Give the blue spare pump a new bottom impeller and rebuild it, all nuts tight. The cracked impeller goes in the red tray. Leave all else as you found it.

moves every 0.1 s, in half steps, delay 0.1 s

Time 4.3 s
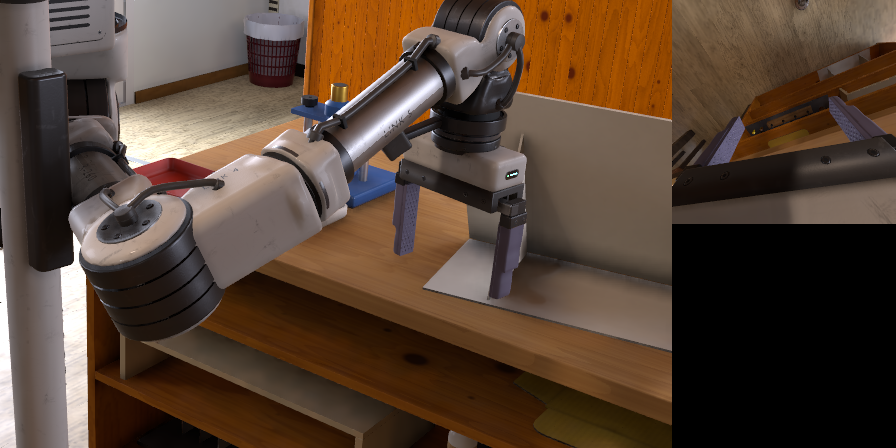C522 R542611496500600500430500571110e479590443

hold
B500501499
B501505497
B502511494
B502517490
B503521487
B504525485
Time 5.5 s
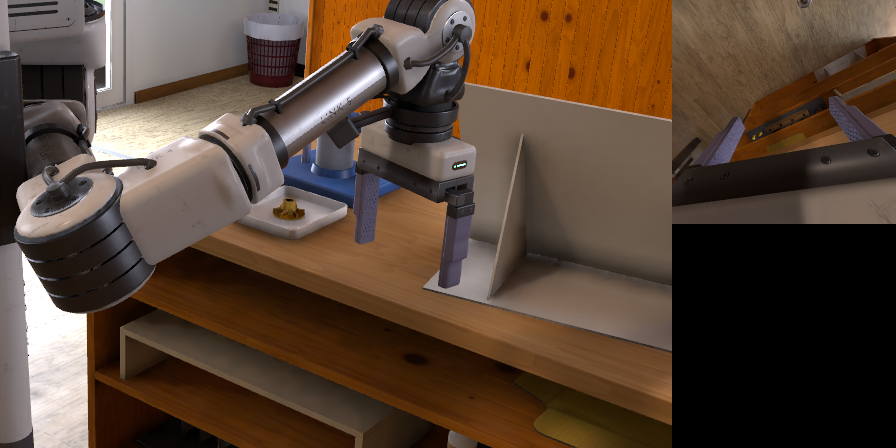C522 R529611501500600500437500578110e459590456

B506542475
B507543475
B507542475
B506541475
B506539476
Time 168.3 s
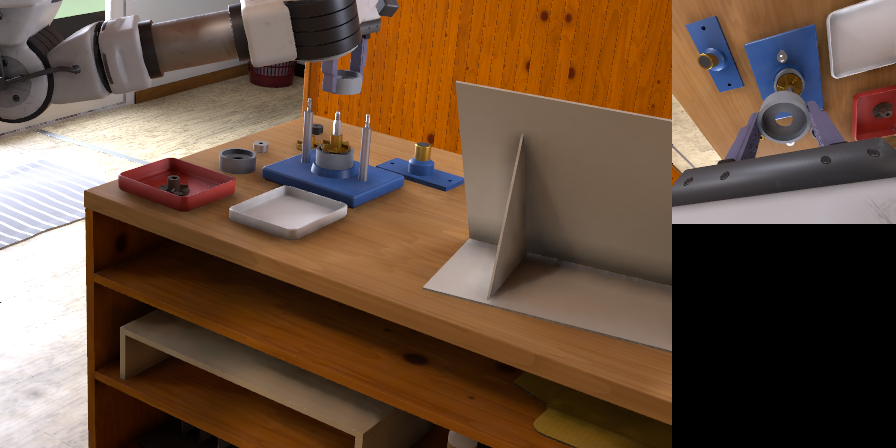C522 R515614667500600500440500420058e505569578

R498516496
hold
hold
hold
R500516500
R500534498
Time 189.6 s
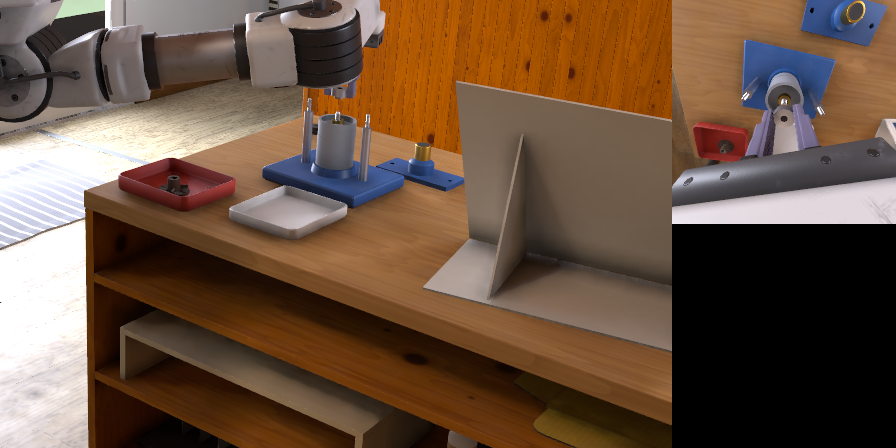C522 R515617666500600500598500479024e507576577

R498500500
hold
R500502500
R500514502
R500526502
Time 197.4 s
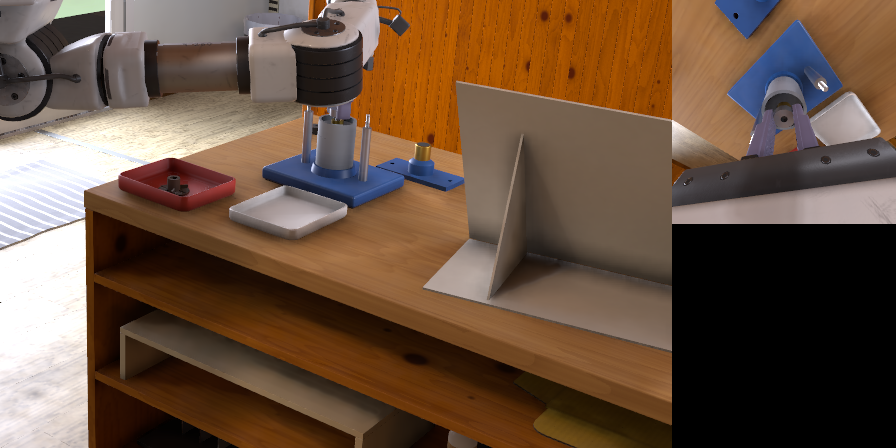C522 R515624666500600500542500409023e507582577

R500500502500550500500e498488496
R500500502500594500500
R500500502500616500500e500494500
R500500502500620500500
R498500502498620500500e498486500
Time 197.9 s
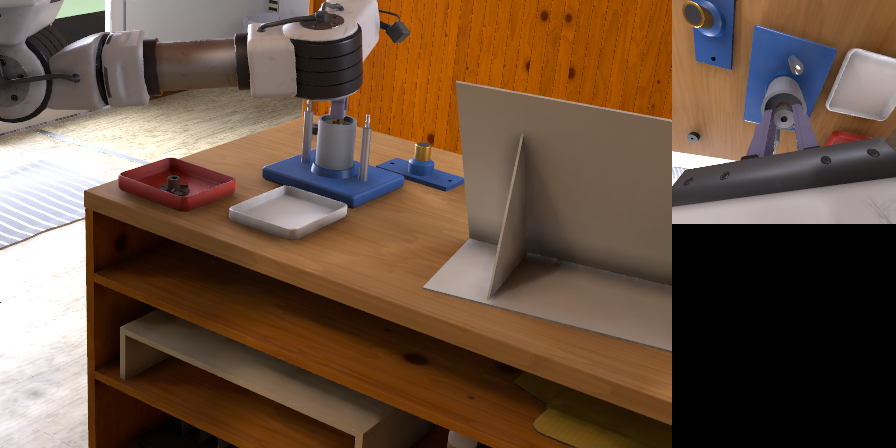C522 R515624666500600501463500407023e507580576

R500500502498620500500
R500500502498620500500e498486502
R500500502500620500500e498484500
R500500502500620500500
R500500504500620502500e498486504
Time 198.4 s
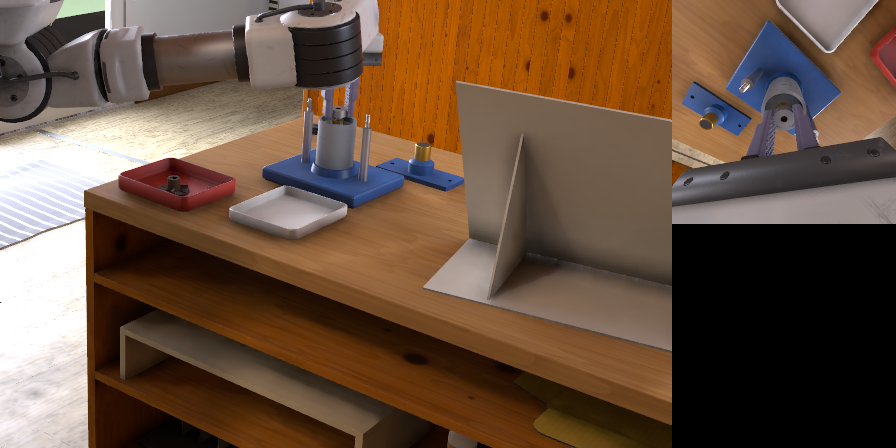C522 R515624666500600500400500493023e507576576

R500500504500620502500
R500500504500620500500e496478502
R500500502500620500500
R500500502500620502500e496480500
R500500502500620502500
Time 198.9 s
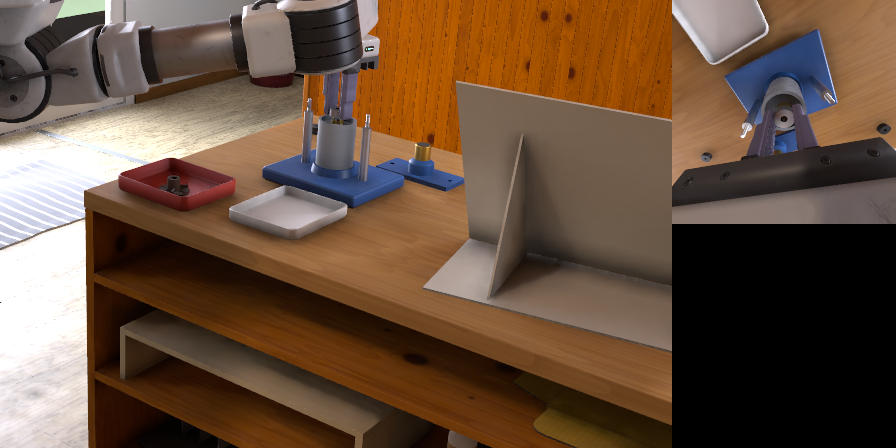C522 R515624666500600500450500587023e506571576

R500500502500620500500e496480502
R500502502498620500500
R500502502498618502500e494478504
R500502502498618500500
R500502502498620500500e492474502
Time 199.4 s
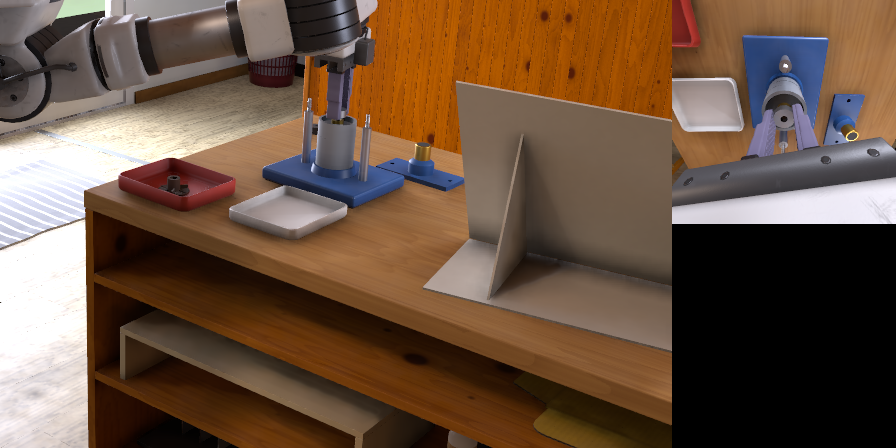C522 R515624666500600500557500582023e504566576

R500502500498620500500
R500502500498610500512e492476504
R500502500498568500500
hold
hold
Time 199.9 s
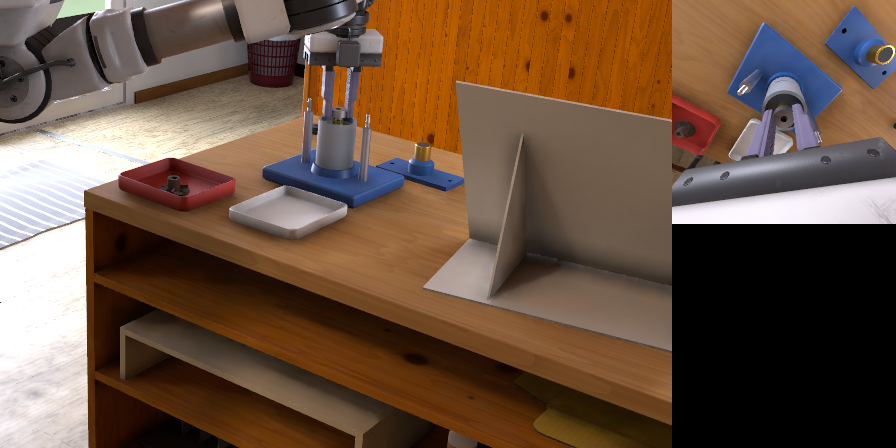C522 R515624666500600500598499521023e503561576

hold
hold
hold
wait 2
R500500500502450500500
R500500500502400500500e508522496
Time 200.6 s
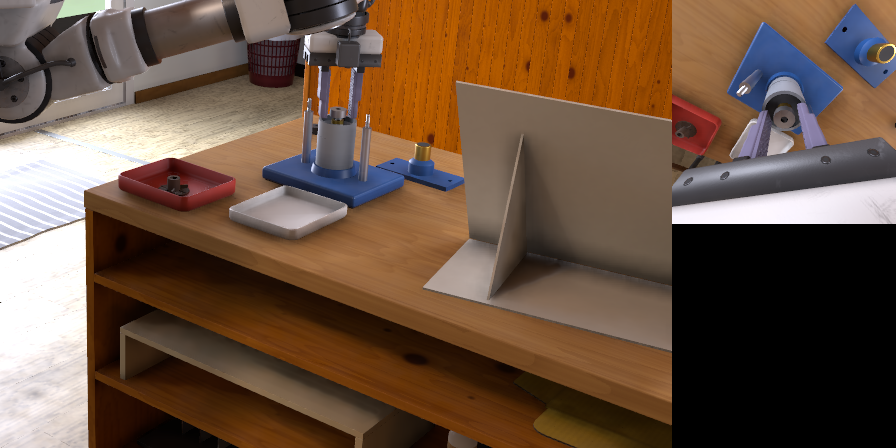C522 R515625666500600500594500535035e503562576

R500500500500382500500
R500498500500380500500e506522500
R500500500500380500500
R502500500502382500500e506520500
R500500500502382500500
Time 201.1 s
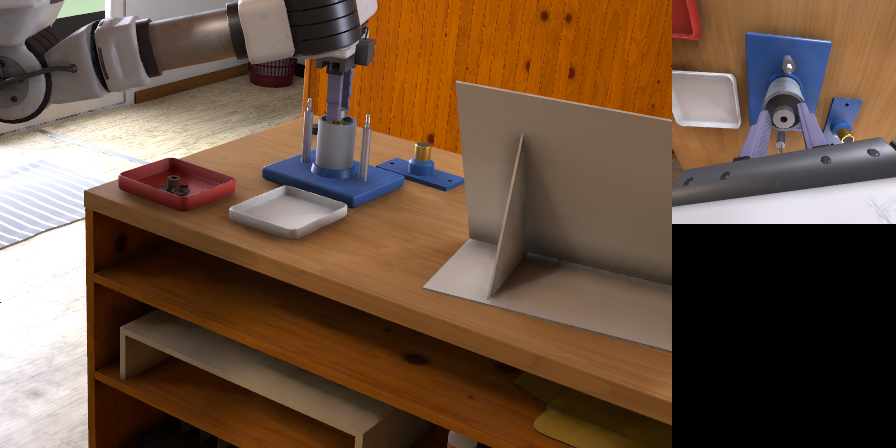C522 R515625666500600500520500598035e505568576

R500500500500382500500e504518502
R500500500500380500500
R500500500500380500500e504518504
R500500500500382500500e502510502
R500500502502382500500
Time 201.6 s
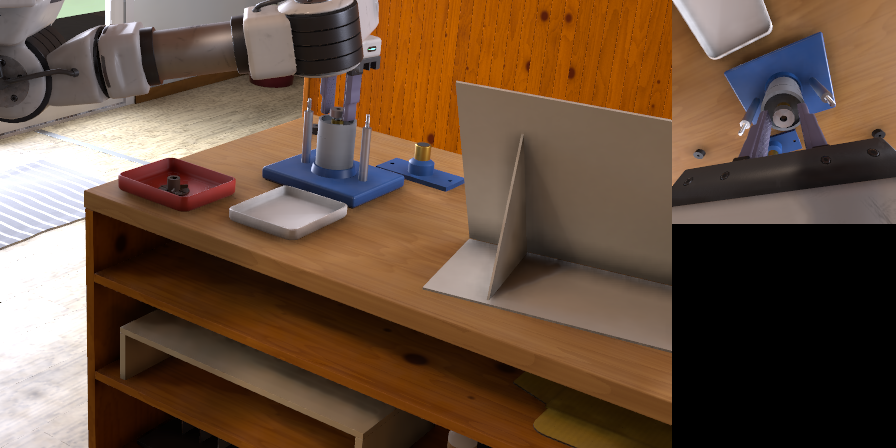C522 R515624666500600500414500551035e506573576

R500500500502382500500e502514498
R500500500500380500500
R500500500500380498500e502512502
R500500500502382500500
R500500498502382500500e502512500
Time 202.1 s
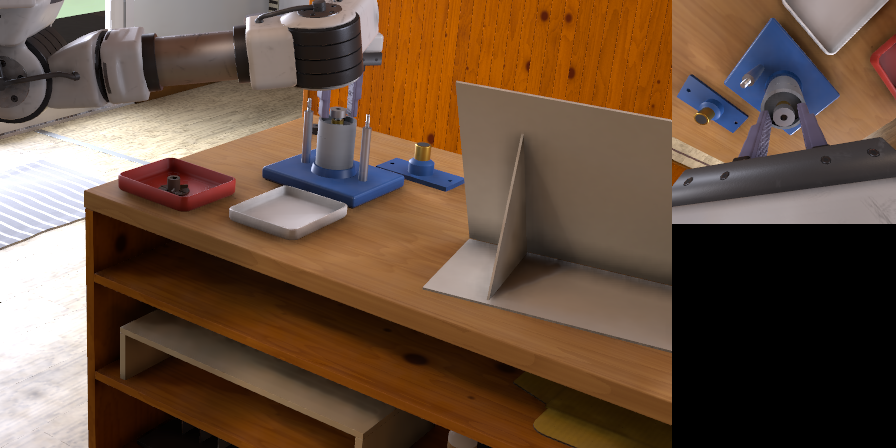C522 R515624666500600500417500445035e507578577

R502500500500382500500
R500500500500380498500e502510504
R500500500502380500500e500504498
R500500500502382500500
R500500500500390500477
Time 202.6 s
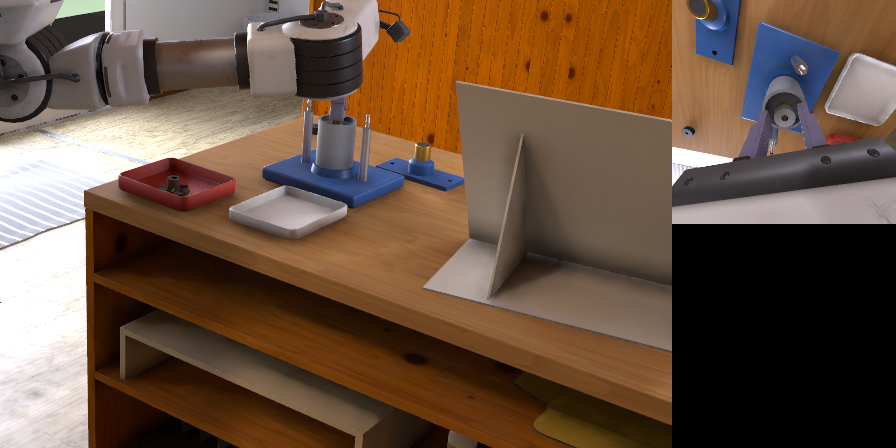C522 R515624666500600500514500401035e507581577

R500500500500430500500e500502500
hold
hold
R500500502500500500500
hold
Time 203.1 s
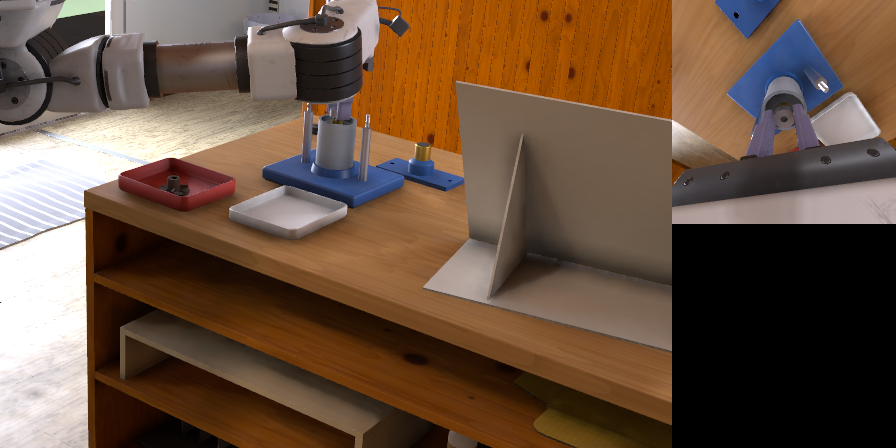C522 R515624666500600500543500410024e507581577

R500500502500508500490
R500500502500550500500
R500500502500594500500
R500500502500616500500e500490500
R500500502498620500500
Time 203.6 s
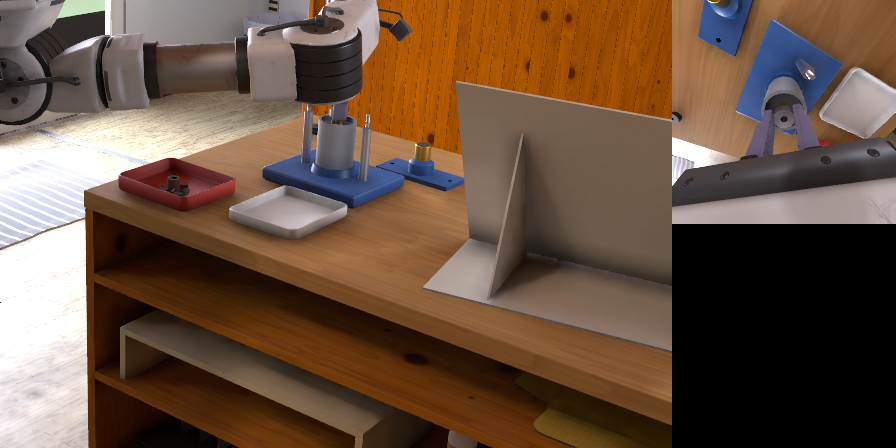C522 R515625666500600501487500401024e507580577

R500500502498620500500e498484500
R500500502498622500500
R500500502498622500500e498486500
R500500502498620500500
R500500502500620500500e498486500
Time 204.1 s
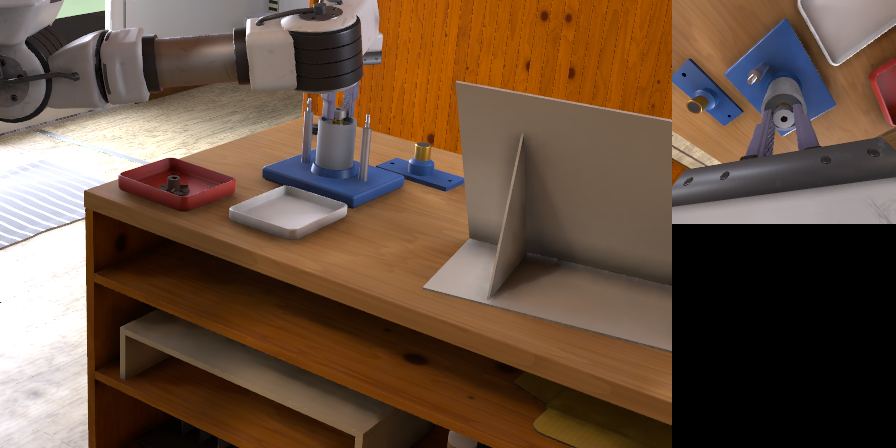C522 R515625666500600500405500469024e507577576

R500500504500620500500
R500500504500622502500e496480498
R500500504500622500500
R500500502500620500500
R500500502500620500500e496480498
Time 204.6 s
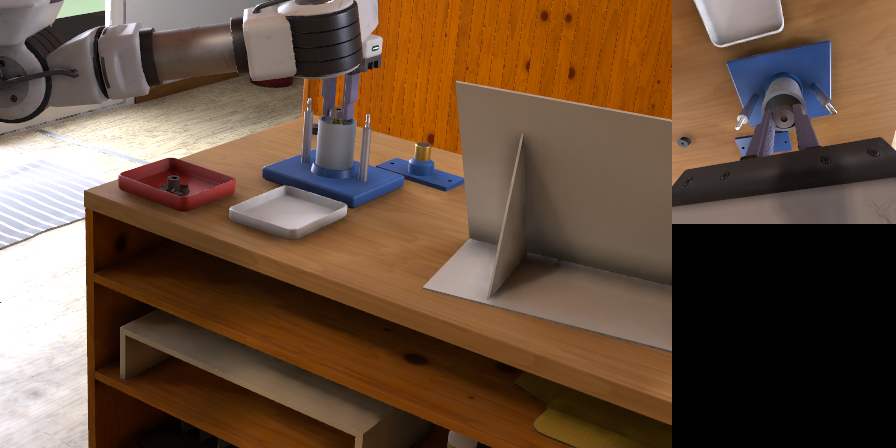C522 R515625666500600500431500572024e506573576

R500500502500622500500
R500500502500620500500e496480502
R500500502500618500500
R500502502498620500500e494478502
R500502502498620500500
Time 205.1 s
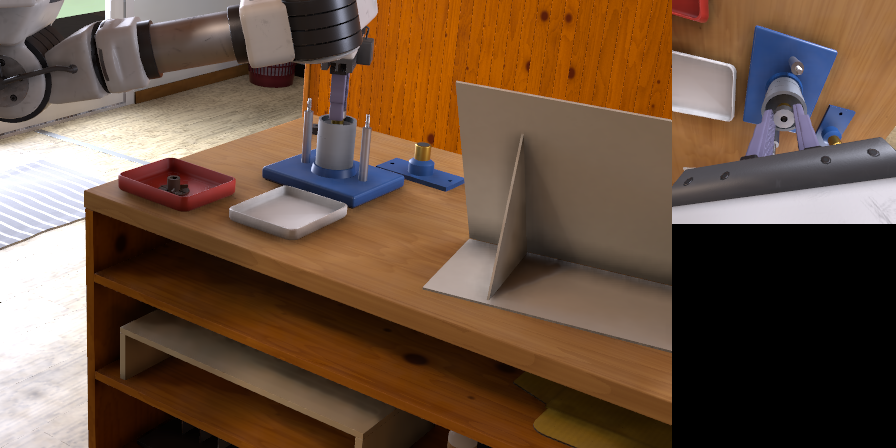C522 R515625666500600500536500593024e505567576

R500502502498618500500e492472502
R500502500498618500500
R500502500498612500511
R500502500500572502500
R500502500500526502500e496488502
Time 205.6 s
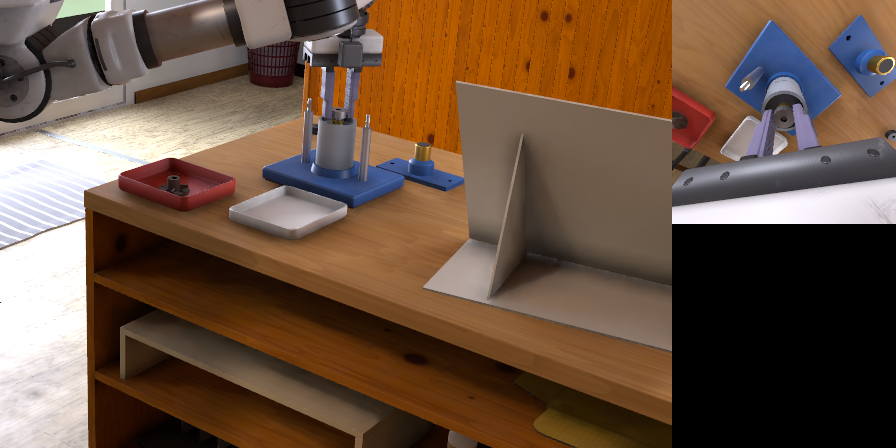C522 R515625666500600501597500522024e503562576

hold
R500498502
R500498500500500500500
R500500500
hold
hold
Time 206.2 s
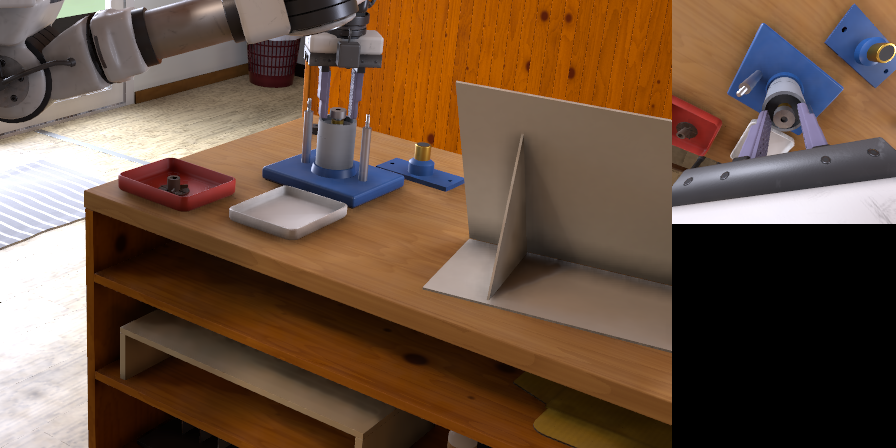C522 R515625666500600501598500520035e503561576

R500500500500450500500
R500500500500400500500
R500500500500384500500e508526500
R500500500502382500500
R500500500502380500500e506522500
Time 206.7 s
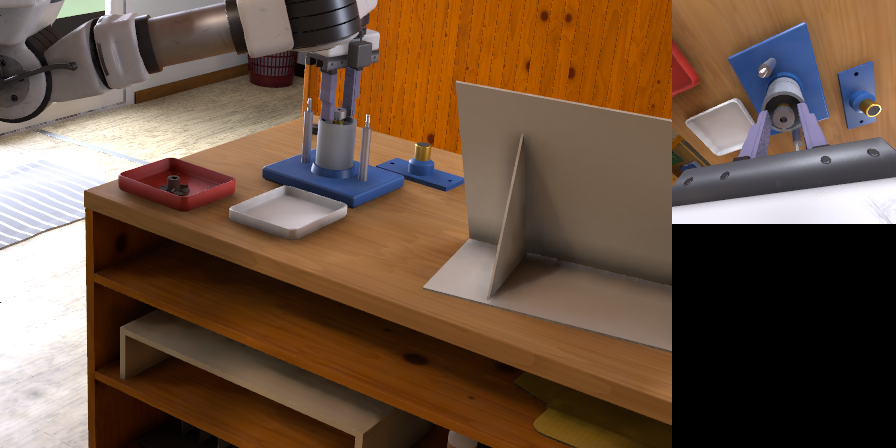C522 R515625666500600500553500585035e505567576

R502500498500380500500
R500500500500382500500e504516500
R500500500502382500500
R500500500502380500500e504518502
R500500500500380500500
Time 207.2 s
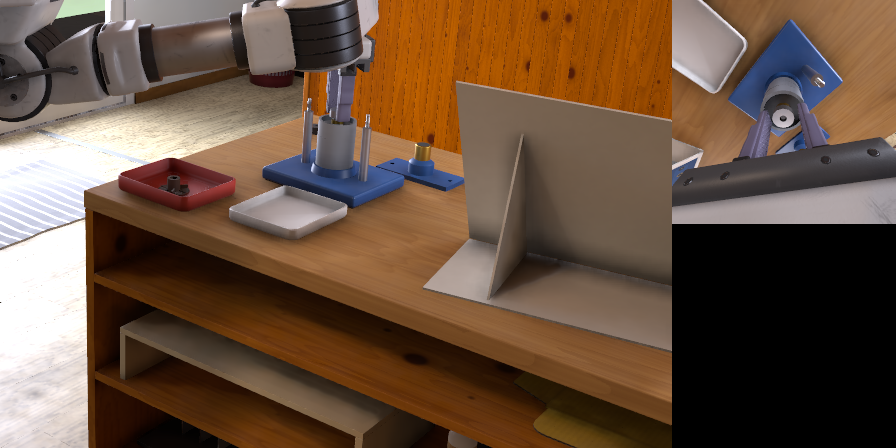C522 R515625666500600500446499584035e506572576

R500500500500382498500e502512502
R500500500502382500500
R500500500502382500500e502512500
R500500500500382500500
R500500500500380498500e502512502
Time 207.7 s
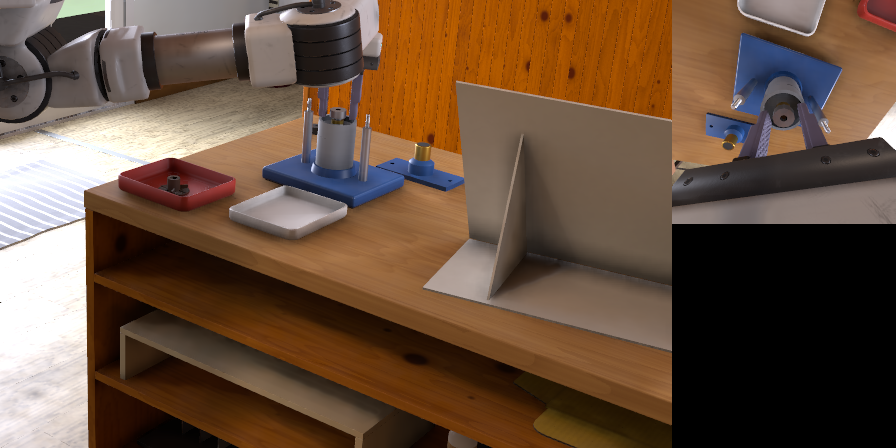C522 R515625666500600500401500488035e507577576

R500500500500380500500
R500500500500382500500e502512504
R500500500502382500500e500506498
R500500500502380500500
R502500500500380500500e502512504
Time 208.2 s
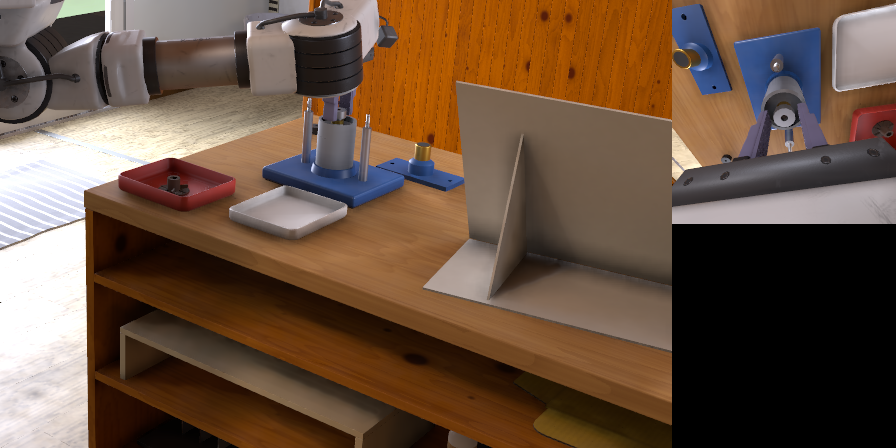C522 R515625666500600500468500405035e507580577

R500500500500382500500
R500500500502390500477e500504498
R500502500502430500500
hold
hold
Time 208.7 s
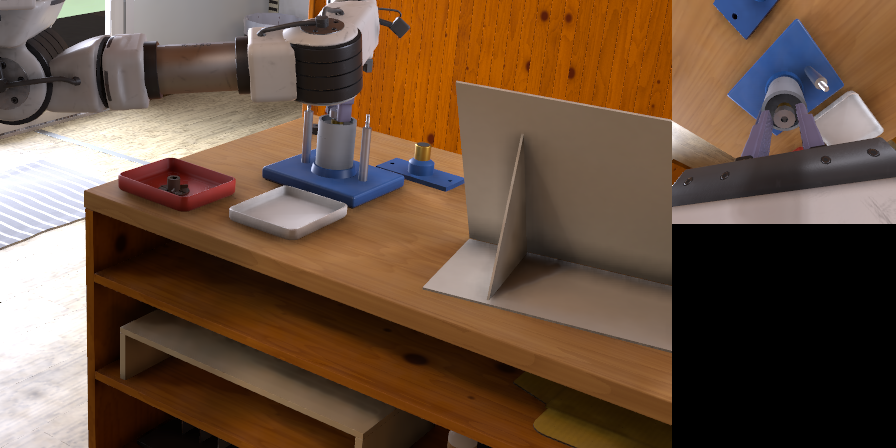C522 R515625666500600500542500409025e507581577

hold
R500498502500500500500
R500498502500508500490
R500496502500550500500
R500494502500594500500e500492502
R500492502500616500500
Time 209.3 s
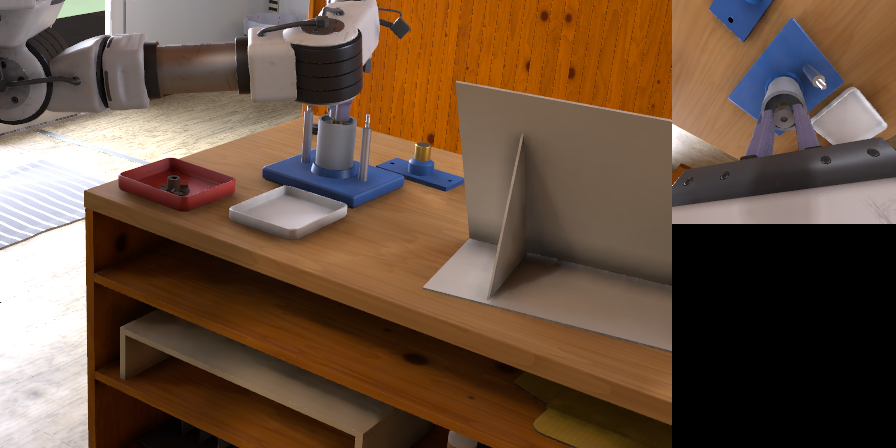C522 R515625666500600500518500402025e507581577

R500490502498620500500e498482500
R500490502498620500500e498480504
R500490502498620500500e498482504
R500490502500622500500e498482502
R500490502500622500500e496478498
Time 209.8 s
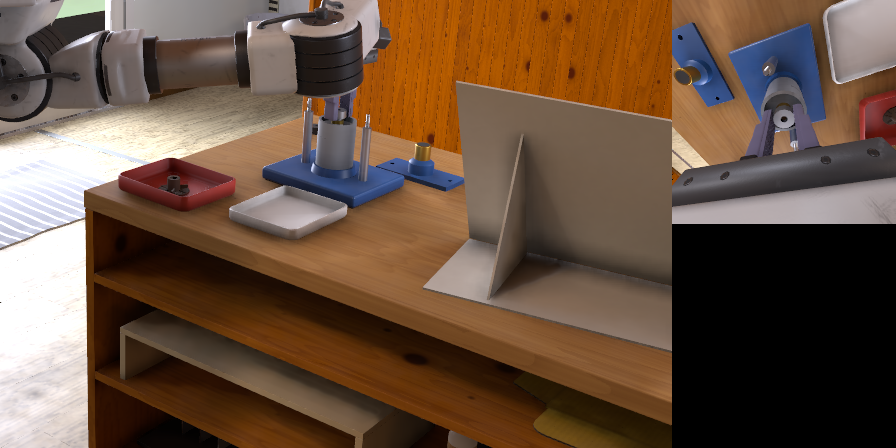C522 R515625666500600500427500432025e507578576

R500490502500620500500e496478500
R500490502498620500500e498484506
R500490504498620500500e498484506
R500490504500622500500e496478502
R500490502500622498500e496478502
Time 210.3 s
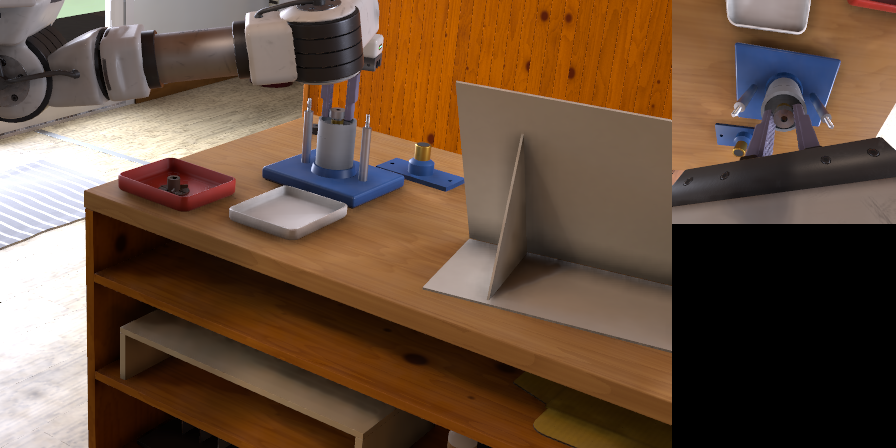C522 R515625666500600499407500536025e507575576

R500490502500620498500e496478500
R500492502500620500500e494474498
R500492502500620500500e494474502
R500492502500620500500e494476502
R500492502498620500500e494476502
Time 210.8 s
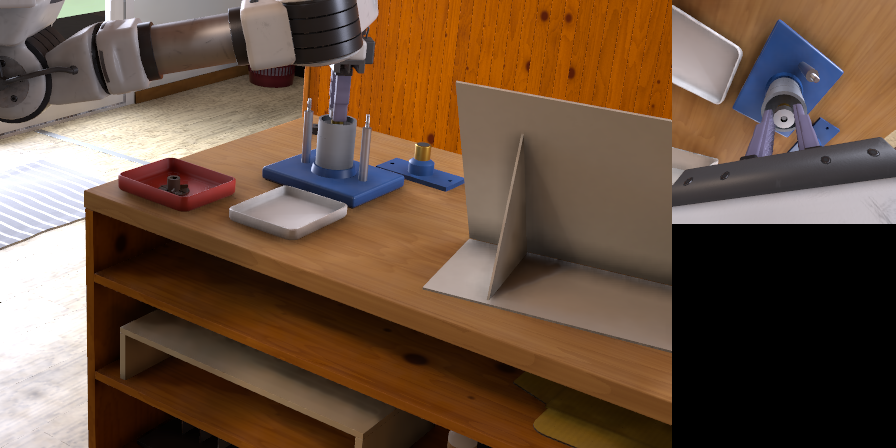C522 R515625666500600500493500600025e505569576

R500492502498620500500e494476506
R500492502498620500500e492472504
R500492502498620500500e490468504
R500492500498610500500e492474504
R500492500498568500500e494482504
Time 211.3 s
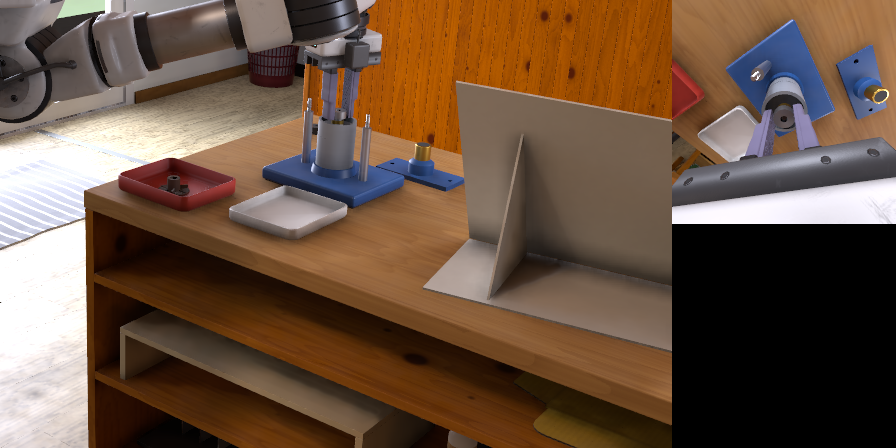C522 R515625666500600500592500540025e503562576

R500492500500524500500
R500492500500504500500
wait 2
R500496500
R500500500500500500510
hold
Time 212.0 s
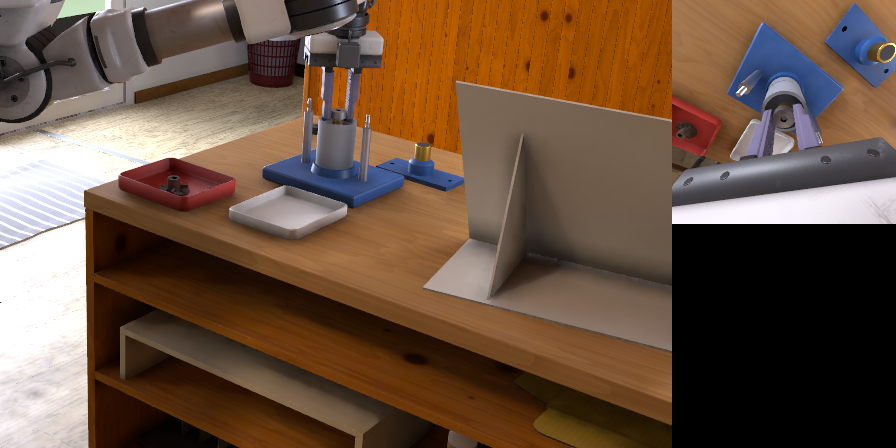C522 R515625666500600500598500520025e503561576

hold
hold
hold
hold
R498502500500492500500
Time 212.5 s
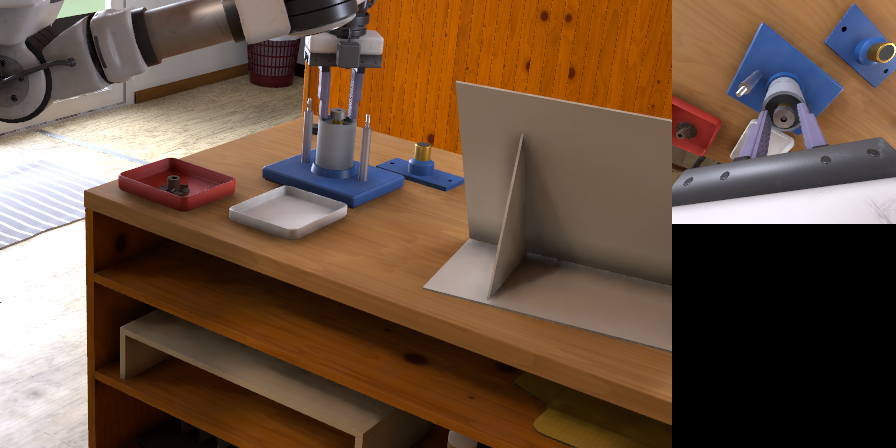C522 R515625666500600500598500520035e503561576

R500502500500450500500
R500500500500406500500e506520498
R500500500502386500500
R500500500502382500500e506520496
R500500500500380500500
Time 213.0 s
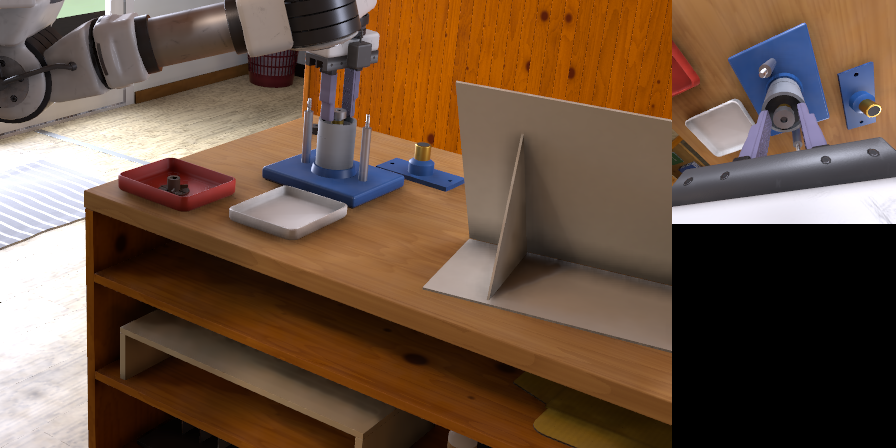C522 R515625666500600501553499585035e505566576

R500500500500380500500e506522502
R500500500500382500500
R500498500502382500500e504518500
R500500500502380500500
R500500500500380500500e504518502
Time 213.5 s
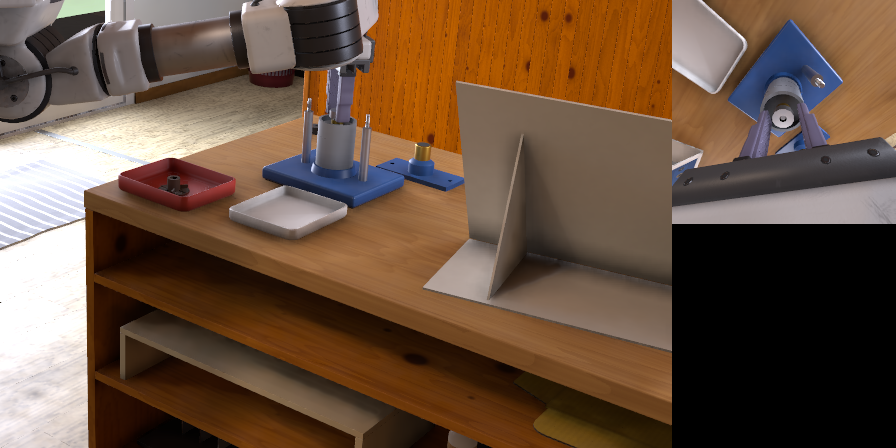C522 R515625666500600501446499584035e506572576

R500500500500382500500e502512502
R500500500502382500500
R500500500502380500500e502514498
R500500500500380498500
R500500500500382498500e502512502
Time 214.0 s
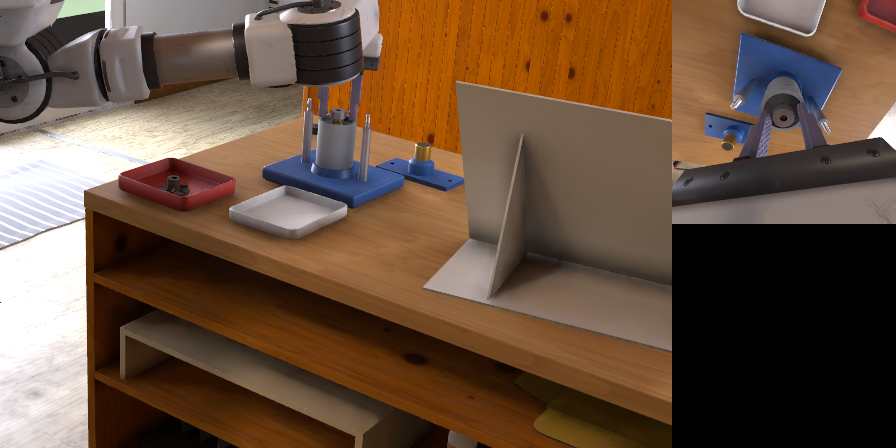C522 R515625666500600500400500499035e507576576

R500500500500390500478
R502500500500430500500
hold
hold
hold
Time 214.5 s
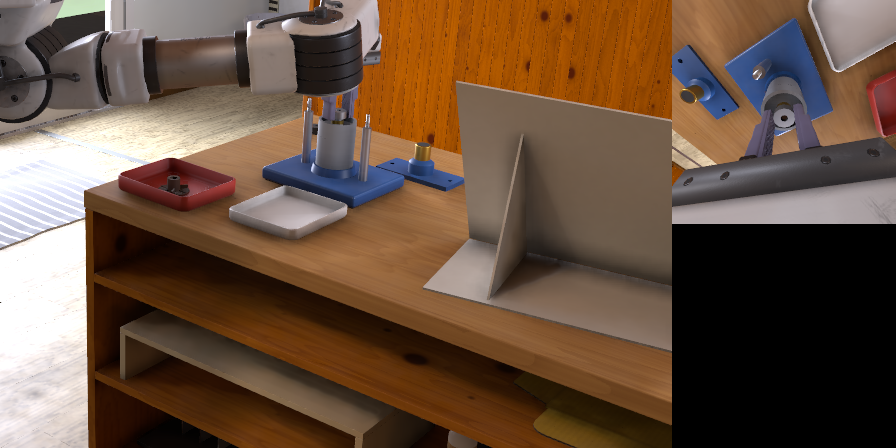C522 R515625666500600500421500439024e507579577

hold
R500498502502508500490
R500496502500550500490e498486498
R500494500500594500500
R500492500500616500500e498482500
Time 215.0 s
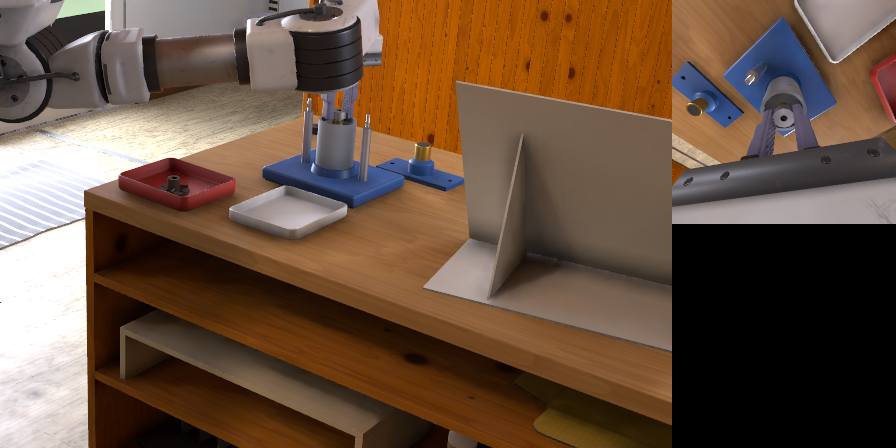C522 R515625666500600500404500471023e507577576

R500490500498620500500e496478500
R500490500498620500500e496478500
R500490500500620500500e496478500
R500490500500620500500e496478500
R498490500500620500500e496478500
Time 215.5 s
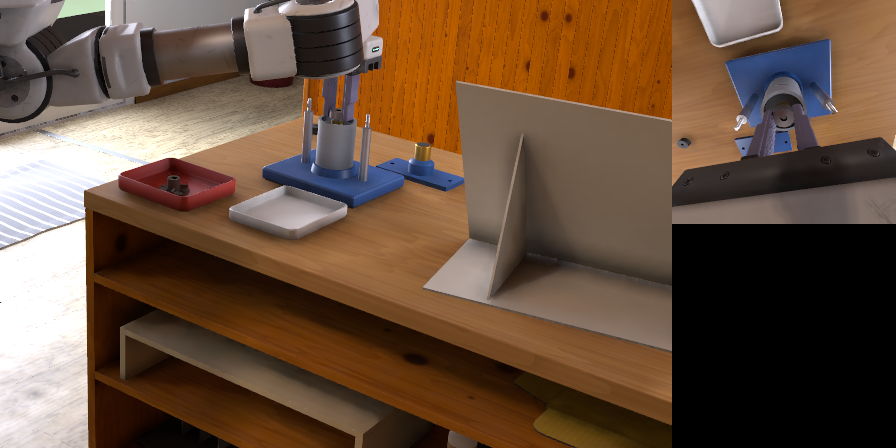C522 R515625666500600500432500573023e506572576

R498490500500622500500e496478502
R498492500500624500490e494476500
R498494502500622500490e494476502
R500496502500622500490
R500498502500622502500e494476502
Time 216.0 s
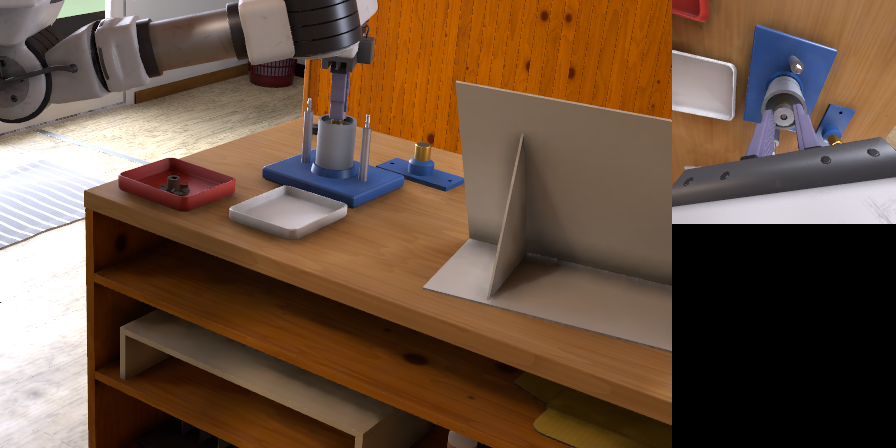C522 R515624666500600500536500593026e505567576

R500498502500622500490
R500498502500622500490e492474502
R500500500500612500490
R500500500500572500490
R500500498500528500490
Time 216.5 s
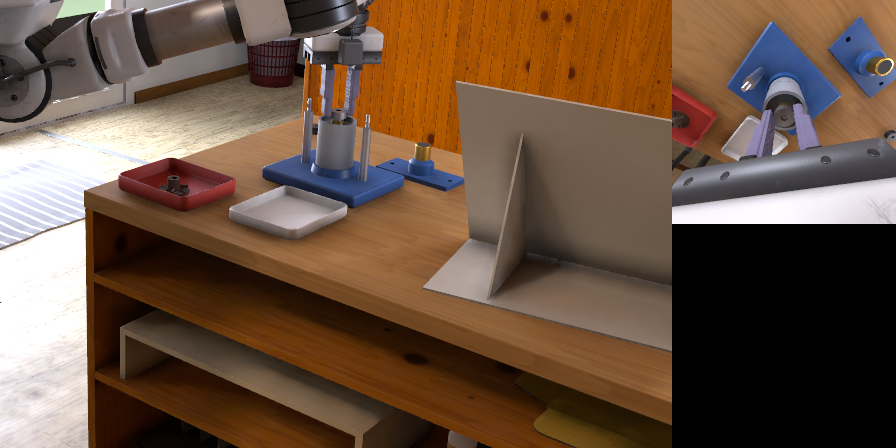C522 R515624666500600500597500523025e503561576

R500500500500506500490
hold
hold
hold
R500500498
hold
hold
hold
R500500498498500500510
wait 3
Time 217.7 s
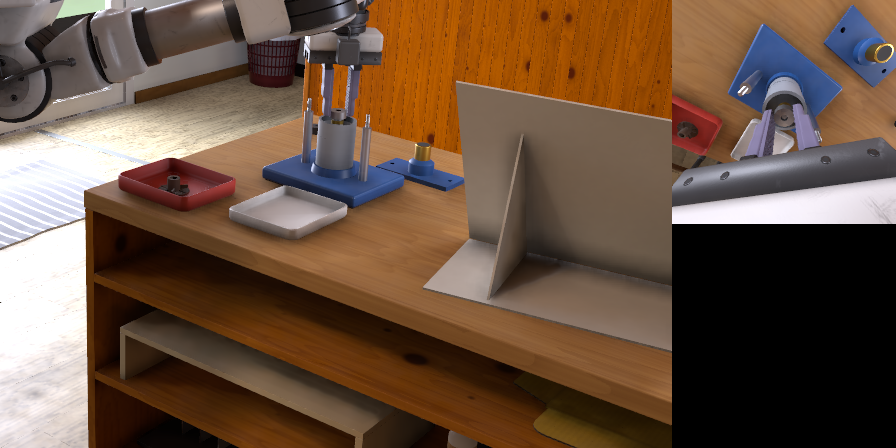C522 R515624666500600500598500520031e503561576

hold
hold
R500498502500488500500
R500492500502468500500e500498500
R500482500502440500500e500500498
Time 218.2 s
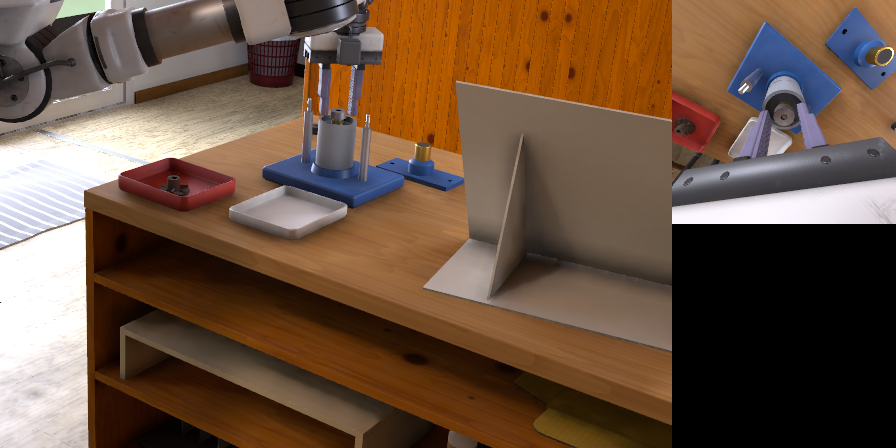C522 R515623666500600500595500531034e503561576

R500470500500410500500e502506500
R504468502500392500500e504512504
R514474506500384500500e504514508
R528484513500384500506e505522518
R541498517500384500500e507528526
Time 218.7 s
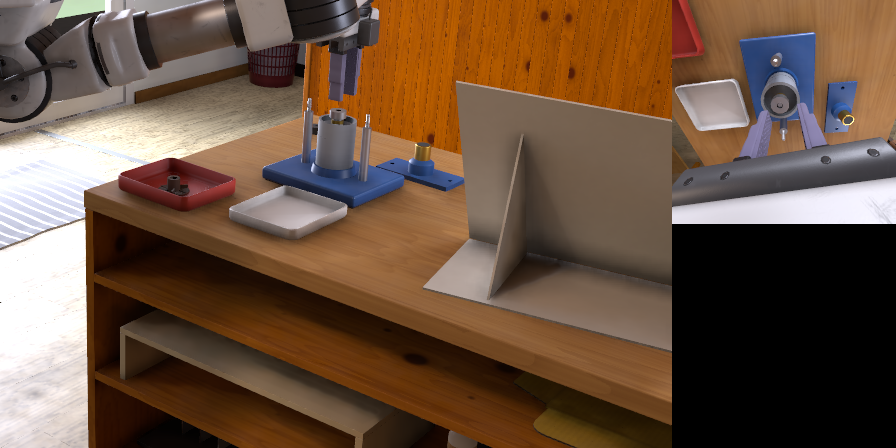C522 R518616668500600500527500596034e504564578

R551510522502384500500e507530532
R559518526502386500500e505530538
R561522528500386500500e503532546
R561526526500384498500e501530544
R559530526502384498500e499528544
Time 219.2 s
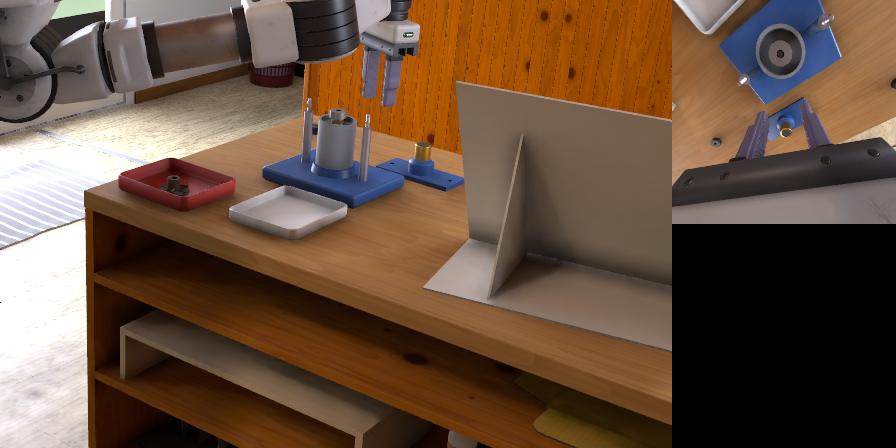C522 R533621674499600500427500569040e505573589

R559532526502384498500e495526544
R555534526502384498500e493524546
R551536524502384498500e491522546
R543534519502386498500e491520542
R534532515502386498500e491522532
